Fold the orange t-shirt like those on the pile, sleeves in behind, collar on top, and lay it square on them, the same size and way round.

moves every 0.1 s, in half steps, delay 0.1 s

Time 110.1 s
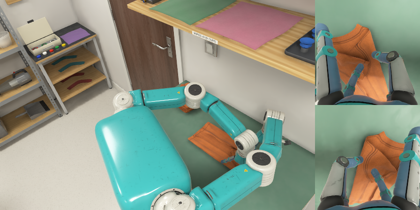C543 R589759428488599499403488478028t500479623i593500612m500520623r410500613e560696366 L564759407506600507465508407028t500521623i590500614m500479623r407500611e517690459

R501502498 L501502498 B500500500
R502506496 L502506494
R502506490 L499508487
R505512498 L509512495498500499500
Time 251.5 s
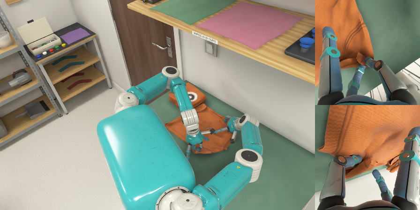C543 R561767477472574562470432567036t500475623i592500612m500524623r404500608e554709377 L517761437513598488571482432000t500501624i583500619m500489627r425500622e490702513

hold
hold
R500498500t500505500m500496500
R499498502
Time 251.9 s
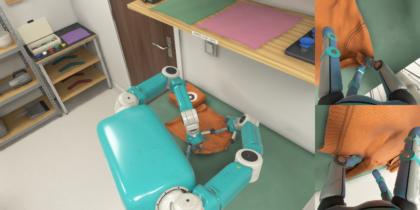C543 R561767477472574562470432567035t500475623i592500612m500524623r404500608e554709377 L517761437513598488571482432000t500501624i583500619m500489627r425500622e490702513

R497500500m500496500
Rt500505500m500495500
R500500500t500504500
Rt500504500m500495500
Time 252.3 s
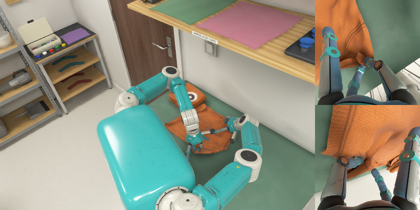C543 R561768477472574562470432567025t500482623i592500612m500519623r404500608e554709378 L517761437513598488571482432000t500501624i583500619m500489627r425500622e490702513

R497500500t500505500m500495500
Rm500495500
R499500502t500505500m500495500
Rt500505500m500495500
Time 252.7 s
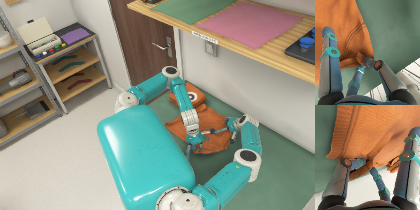C543 R561768477472574562470432567015t500486623i592500612m500515623r404500608e553710378 L517761437513598488571482432000t500501624i583500619m500489627r425500622e490702513

R497500500t500505500m500495500
Rt500505500m500495500
Rt500505500m500495500
Rt500505500m500494500
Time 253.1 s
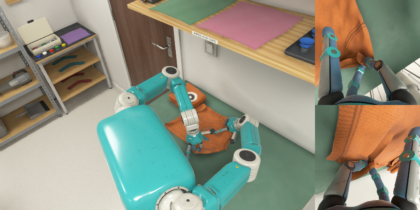C543 R561769477472574562470432567004t500492623i592500612m500509623r404500608e553710378 L517761437513598488571482432000t500501624i583500619m500489627r425500622e490702513

Rt500505500m500494500
Rt500506499m500492501
Rt500507499m500491500
Rt500508496m500487495
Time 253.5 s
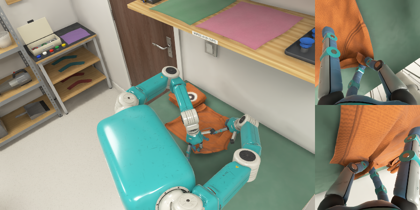C543 R561769477472574562470432567000t500494625i592500612m500508627r404500608e553710378 L517761437513598488571482432000t500501624i583500619m500489627r425500622e490702513

Rt500516491i502500499m500474486r503500503
Rt500523484i499500501m500463475r505500504
Rt500525482i496500503m500460472
Ri494500505m500461472r505500504
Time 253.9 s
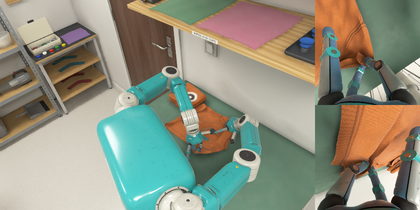C543 R561769477472574562470432567000t500495625i593500612m500506628r407500611e553710378 L517761437513598488571482432000t500501624i583500619m500489627r425500622e490702513

Ri494500504r505500504
Ri494500504r505500504
Rr506500504
Ri495500503r506500504
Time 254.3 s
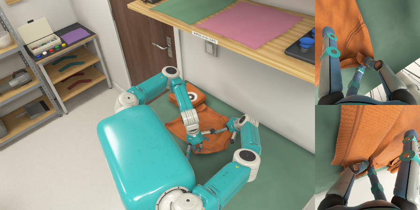C543 R561769477472574562470432567000t500494625i586500616m500506628r411500615e553710378 L517761437513598488571482432000t500501624i583500619m500489627r425500622e490702513

Ri495500503r506500504
Rr506500503
Ri497500502r505500503
Ri498500501
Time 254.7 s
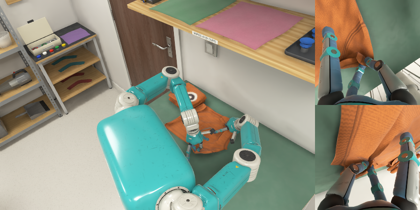C543 R561769477472574562470432567000t500494625i581500620m500506628r419500619e553710378 L517761437513598488571482432000t500501624i583500619m500489627r425500622e490702513

Rr504500502
R498492499r502500501 L498498499
R498486499501502498500i499500500 L497498497
R501482498503504500500r501500500
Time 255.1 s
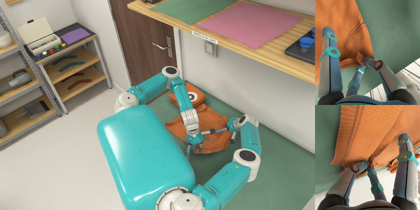C543 R561768477472574562470432567000t500494625i579500621m500506628r422500621e554709378 L517761437513598488571482432000t500501624i583500619m500489627r425500622e490702513

R503480500502504501500i498500501 L495498496
R503478500502504501500i497500501r501500500 L495498496498500499500
R504476498503506500500r502500501 L495498496
R507478498503506500500 L497500495498500499500
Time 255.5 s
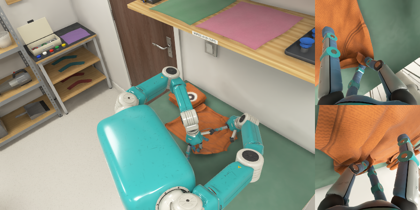C543 R562765478474573563472431567000t500494625i577500621m500506628r423500621e555708376 L516761437513598488571482432000t500501624i583500619m500489627r425500622e490703513

R508478499502506501500 L495500493
R514480499502510501500 L494500492498500499500
R517482498503516500500 L494500492
R523484498503518500500 L495500491498500499500
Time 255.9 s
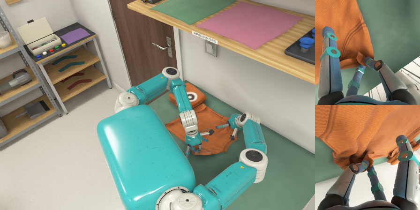C543 R565760477478571567477430568000t500495625i575500622m500506628r425500622e559704373 L515761435514598486571480432000t500501624i583500619m500489627r425500622e491704513

R528484500503520500500 L496500492
R533486501503520500500 L495502491498500499500
R534490499504520501500e505484497 L495502491498502499500
R531494497503520500500e505484497 L496502486497502497500
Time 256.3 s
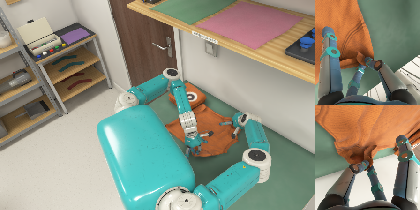C543 R570758478487570570486429569000t500495625i575500622m500506628r425500622e560702372 L515762434515598486571480432000t500501624i583500619m500489627r425500622e491705512

R527496496502518501500e504486498 L498500483498502496500
R524500496500516500500e501492498 L498502483498502496500
R525502495500516500500e501494498 L501502483
R521504494500516500500 L501502483498502499500e512502489
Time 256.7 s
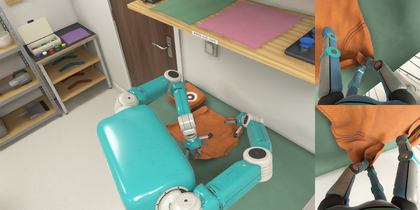C543 R578758477497569572497428569000t500495625i575500622m500506628r425500622e561699372 L515763430517597484569477432000t500501624i583500619m500489627r425500622e493707510

R519506492500514500500 L501502483498502499500
R518508494501512498500 L503502484497502497500
R515510494500510500500 L501502486
R511508496500508500500 L502500488
